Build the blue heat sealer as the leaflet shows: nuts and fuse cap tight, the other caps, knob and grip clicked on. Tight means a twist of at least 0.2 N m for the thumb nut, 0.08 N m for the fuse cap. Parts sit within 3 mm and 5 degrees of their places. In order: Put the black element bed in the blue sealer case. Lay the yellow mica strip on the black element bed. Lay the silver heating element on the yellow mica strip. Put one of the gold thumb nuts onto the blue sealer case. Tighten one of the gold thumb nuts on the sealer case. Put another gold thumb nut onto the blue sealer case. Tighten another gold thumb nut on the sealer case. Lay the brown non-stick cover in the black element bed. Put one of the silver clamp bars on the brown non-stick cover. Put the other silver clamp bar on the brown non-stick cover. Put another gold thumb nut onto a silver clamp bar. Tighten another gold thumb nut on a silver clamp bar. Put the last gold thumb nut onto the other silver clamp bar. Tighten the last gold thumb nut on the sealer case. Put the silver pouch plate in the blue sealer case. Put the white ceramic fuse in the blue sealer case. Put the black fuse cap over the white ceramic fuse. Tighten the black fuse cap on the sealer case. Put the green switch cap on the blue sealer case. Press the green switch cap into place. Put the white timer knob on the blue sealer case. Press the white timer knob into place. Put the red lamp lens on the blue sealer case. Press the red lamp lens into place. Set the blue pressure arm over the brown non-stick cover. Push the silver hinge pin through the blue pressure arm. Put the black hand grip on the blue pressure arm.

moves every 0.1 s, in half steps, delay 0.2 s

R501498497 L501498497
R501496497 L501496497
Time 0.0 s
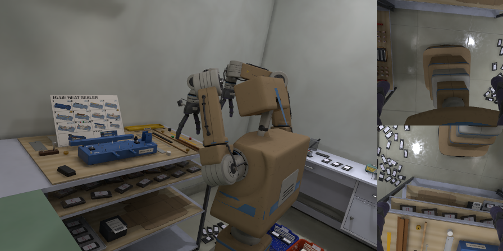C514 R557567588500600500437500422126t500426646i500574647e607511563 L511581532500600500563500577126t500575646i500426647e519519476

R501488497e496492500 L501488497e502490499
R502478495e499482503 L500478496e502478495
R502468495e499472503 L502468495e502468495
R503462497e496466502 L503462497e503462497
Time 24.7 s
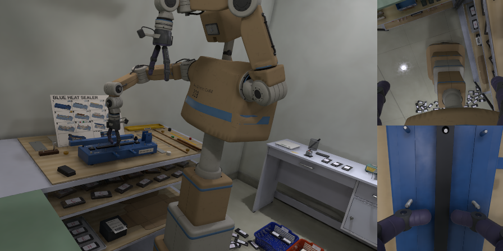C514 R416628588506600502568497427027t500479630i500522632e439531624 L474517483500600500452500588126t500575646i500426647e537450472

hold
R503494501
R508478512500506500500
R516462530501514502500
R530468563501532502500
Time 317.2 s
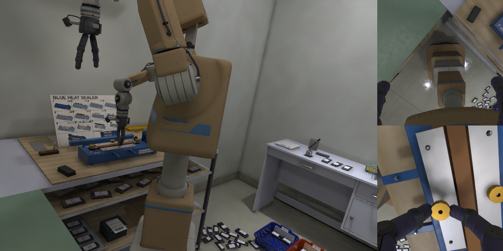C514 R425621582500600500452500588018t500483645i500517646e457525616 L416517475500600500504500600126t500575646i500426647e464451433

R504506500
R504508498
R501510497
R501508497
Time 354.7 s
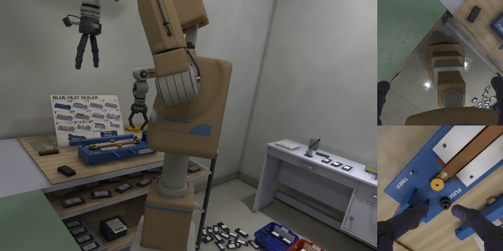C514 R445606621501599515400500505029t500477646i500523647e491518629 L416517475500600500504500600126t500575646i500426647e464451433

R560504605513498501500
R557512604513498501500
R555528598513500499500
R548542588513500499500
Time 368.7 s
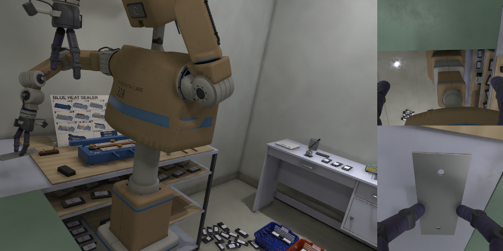C514 R340618503488597477582497443039t500473645i500528646e356522566 L423517417500600500430500571126t500575646i500426647e486451423

R517486455494474507500
R511490475497484503500
hold
hold
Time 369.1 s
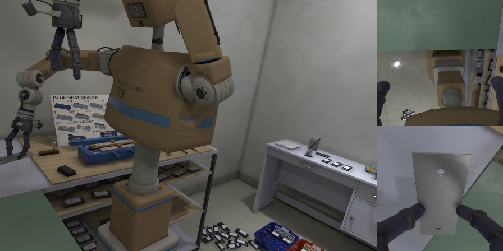C514 R343616493489595472592499461039t500473645i500528646e354522561 L423517417500600500430500571126t500575646i500426647e486451423

hold
hold
hold
B495501496
B485504489
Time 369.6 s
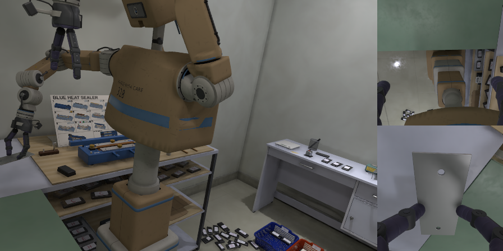C514 R343616493489595471592499461039t500473645i500528646e354522561 L423517417500600500430500571126t500575646i500426647e486451423

B474507481
R511492504 B464509473
B455512466
B448514461
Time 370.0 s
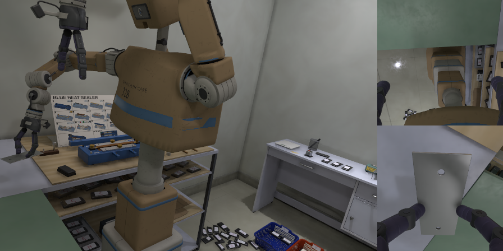C514 R352616505488595472590499456039t500473645i500528646e367522573 L428517424500600500434500575126t500575646i500426647e493451428

B441516456
B438517453
B434519450
B434519450
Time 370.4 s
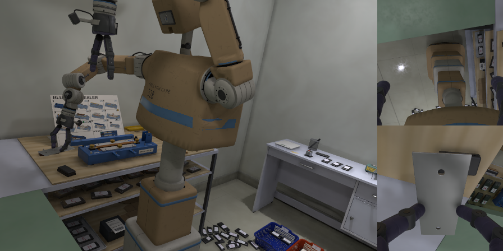C514 R377616532485595474584499445039t500473645i500528646e401522597 L443517442500600500444500583126t500575646i500426647e507451437

B435518452
B438518453
B445516458
B452513464
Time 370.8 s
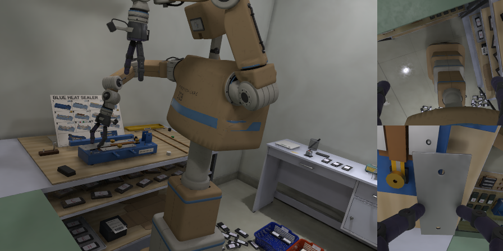C514 R411615558481595476575499434039t500473645i500528646e442522619 L463516460500600500456500590126t500575646i500426647e525451446

B458511469
B468508476
B480505485
B490503493
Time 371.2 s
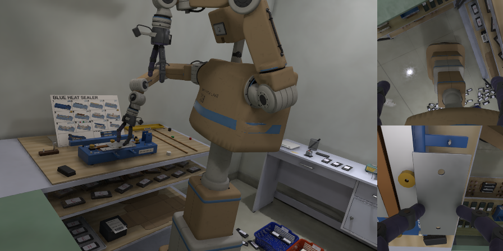C514 R434615572478595478569499427039t500473645i500528646e471522630 L477516470500600500465500594126t500575646i500426647e536452451

hold
hold
hold
hold
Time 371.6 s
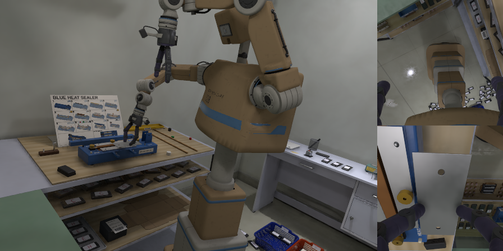C514 R437616574479595478568499426039t500473645i500528646e475522631 L478517471500600500466500594126t500575646i500426647e538452451

hold
hold
hold
hold
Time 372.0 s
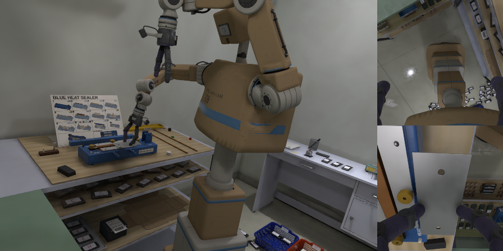C514 R437615574478595478568499426039t500473645i500528646e475522631 L479516471500600500466500594126t500575646i500426647e539451451

hold
hold
R503504497
R500512496
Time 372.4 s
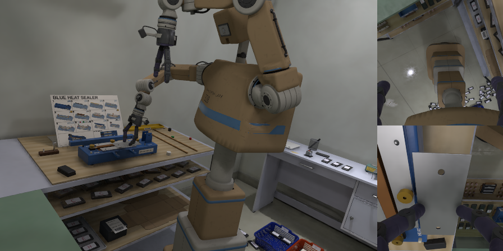C514 R437616574478595478568499426039t500473645i500528646e475522631 L478517471500600500466500594126t500575646i500426647e539451451

R498516495500498500500
R498516495
R499514494
R500512496
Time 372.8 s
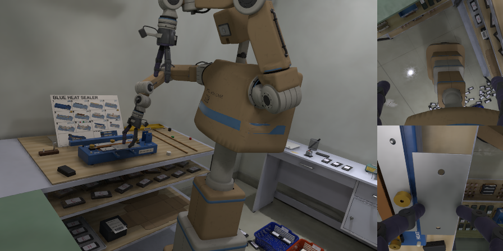C514 R436619573479595478568498427039t500473645i500528646e473524629 L478517471500600500466500594126t500575646i500426647e539451451

R501504497
hold
hold
R500504496501498502500
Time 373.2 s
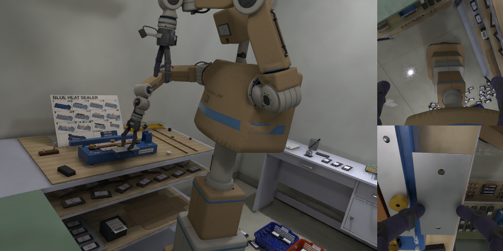C514 R435622573479595478568498427039t500473645i500528646e473525629 L478517471500600500466500594126t500575646i500426647e539451451

R499512494
R502514495504498505500
R505510496508500508500
R506508495509500511500
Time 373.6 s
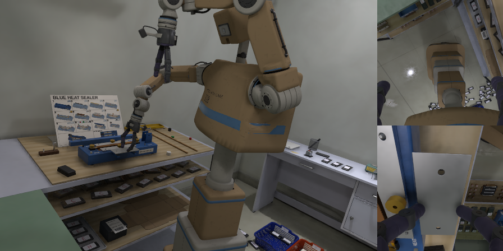C514 R435624572478595479569500428039t500473645i500528646e472526627 L478517471500600500466500594126t500575646i500426647e539451451

R507506497509500511500
R506506499
R504506500503500501500
hold
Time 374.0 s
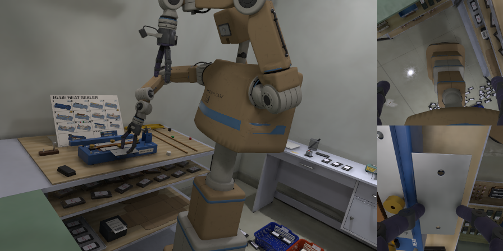C514 R435625571471594484569509428039t500472645i500528646e471528626 L479516471500600500466500594126t500575646i500426647e538451451

hold
R503500503495500494500
R503494503491500489500
R503488503491502489500
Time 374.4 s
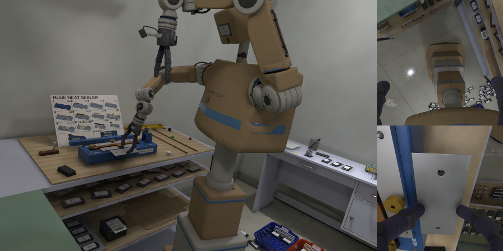C514 R435625571472595483569507428039t500472645i500528646e471528626 L478517471500600500466500594126t500575646i500426647e538452451

R503484503490502491500
R503486501
hold
hold
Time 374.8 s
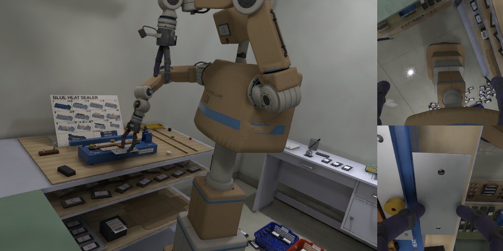C514 R435624572478595477568498427039t500473645i500528646e473526628 L478517471500600500466500594126t500575646i500426647e539451451

hold
R504496498502500499500
hold
R504500498505500502500
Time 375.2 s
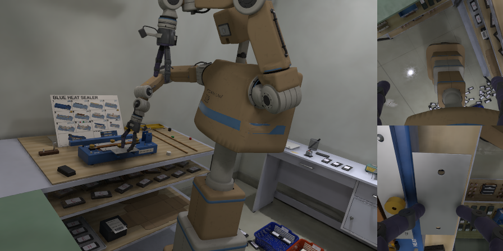C514 R436624572479595478569498427039t500473645i500528646e473526628 L478517471500600500466500594126t500575646i500426647e539451451

R505506498510500507500
R506510495511500510500
R505508496509500511500
R504502498505500506500
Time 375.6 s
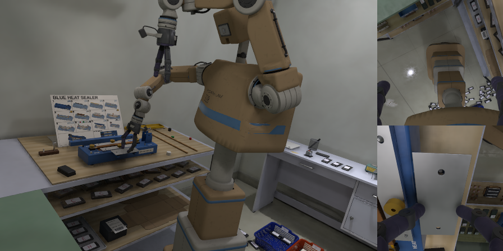C514 R436626572475595483568505427039t500472645i500528646e471528626 L478517471500600500466500594126t500575646i500426647e539451451

hold
hold
hold
hold
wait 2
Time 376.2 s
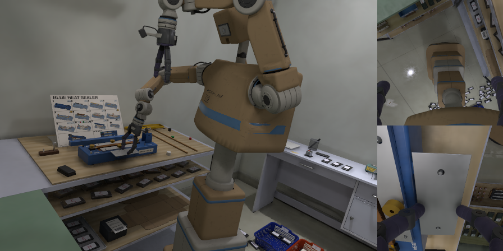C514 R436626572472595485568509428039t500472645i500528646e471528626 L478517471500600500466500594126t500575646i500426647e539451451

hold
R503496497t500521493i500468487
Rt500511497i500482494
Rt500499501i500499500
R504496498t500494501i500505501
Rt500494501i500506501
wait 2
Ri500501500
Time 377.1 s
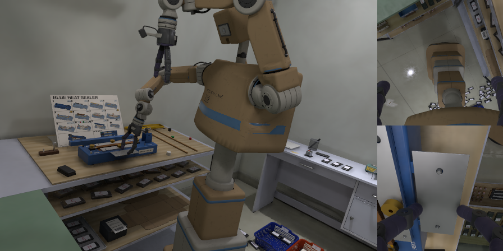C514 R436626572472595485568509427048t500467646i500532647e471528625 L478517471500600500466500594126t500575646i500426647e539451451

R502484505502502499500
R502460514501504497500
R502452543501508493500
R502462584502516486500
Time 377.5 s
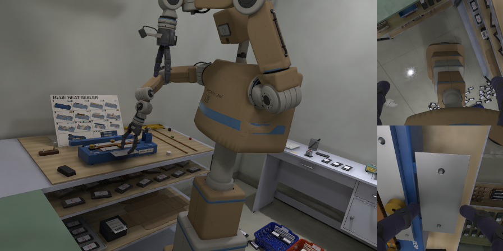C514 R436623573473595486567508427051t500466646i500533647e471526627 L478517471500600500466500594126t500575646i500426647e538451451

R501478611503520483500
R502488622503522481500
R502492624504524481500
R502494622507524482500
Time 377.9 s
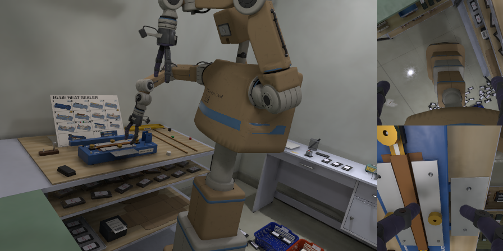C514 R436618595482598490558502418051t500466646i500533647e480522636 L478517471500600500466500594126t500575646i500426647e538451451

R502496622508524483500
R501496620508524483500
R501496605507522486500
R502496582508518488500e482496488
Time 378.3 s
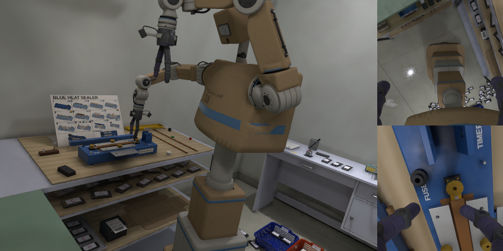C514 R436618621494600496542499409051t500466646i500533647e484521639 L478517471500600500466500594126t500575646i500426647e538451451

R503496551506510493500
R501496522504504498500
hold
hold
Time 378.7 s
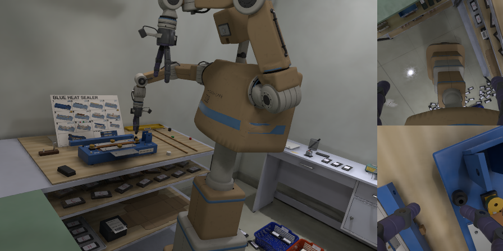C514 R436617634500600499534499406051t500466646i500533647e483520638 L478517471500600500466500594126t500575646i500426647e539451450

hold
B501499502
B506498506
B513495512
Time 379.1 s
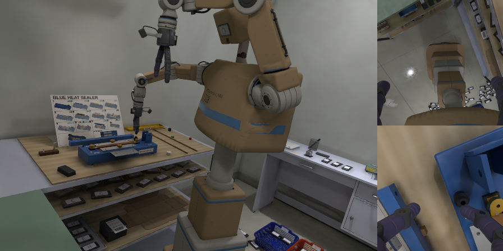C514 R435618634500600500534500406051t500466646i500533647e482520638 L478516471500600500466500594126t500575646i500426647e538451451

B520493519
B526491525
B532489530
B537487534
